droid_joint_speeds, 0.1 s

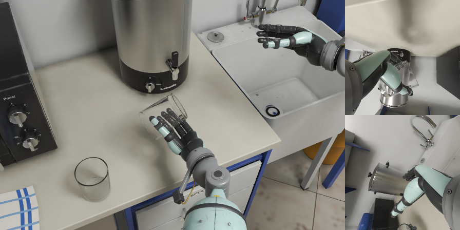R joints 78 77 -42 143 -140 98 -7, 486 -355 322, 97 23 -4, 20 -92 -34, 96, tips 15 -12 123, 21 106 124, 4 106 125, -13 107 122. L joints 88 11 -95 89 3 -34 -55, 676 -163 159, 86 -33 39, -5 70 71, 69, tips 16 -3 125, 20 -87 126, 4 -86 125, -13 -85 122. Torso joints 324. Camera 459 348 822, 22 -61 -76, -94 -35 1

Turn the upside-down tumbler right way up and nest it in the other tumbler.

[0.00, 0.00, 0.00, 0.00, 0.00, 0.00, 0.00, 0.00, 0.000, 0.000, 0.000, 0.000, 0.000, 0.000, 0.000, 0.000, 0.000, 0.000, 0.000, 0.000, 0.30, 0.25, -0.40, -0.05, -0.45, 0.29, -0.58, 0.44, 0.000, 0.000, 0.000, 0.000, 0.000, 0.000, 0.000, 0.000, 0.000, 0.000, 0.000, 0.000, 0.000]
